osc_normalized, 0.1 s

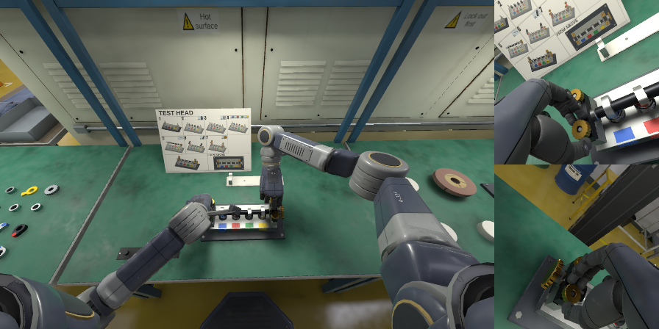R 450 -104 122, -1 0 -100, -100 -2 1, 24, tips 15 27 124, 23 66 125, 6 67 125, -10 40 66, -22 39 60. L 393 125 121, 0 -1 -100, -98 -19 0, 24, tips 15 -27 124, 24 -66 125, 6 -65 125, -9 -41 66, -21 -39 60. Base. Camera 112 -2 711, 66 -1 -75, -2 -100 0

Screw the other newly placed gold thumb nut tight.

[0.000, 0.000, 0.000, 0.000, -0.006, -0.135, 0.62, 0.001, 0.039, -0.012, 0.003, -0.008, -0.006, 0.000, -0.008, -0.003, 0.000, 0.000, 0.000, 0.000, 0.000, 0.000, 0.002, -0.001, -0.002, 0.002, -0.001, -0.135, 0.87, 0.003, -0.025, -0.006, 0.000, 0.000, 0.000, 0.001, 0.015, -0.006, 0.000, 0.000, 0.000, 0.000, 0.000, 0.000, 0.000, 0.000, 0.000]
